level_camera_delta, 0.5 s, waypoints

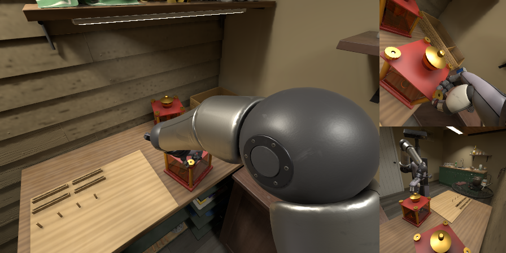R 3 437 374, 0 100 -1, 71 1 71, 17, tips 13 24 104, 20 54 105, 5 54 106, -9 36 47. Base. Camera 594, 0 61 79, 100 0 0

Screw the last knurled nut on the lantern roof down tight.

R500500500500418500511t500493500i500506500m501506500r500500502 B500500500
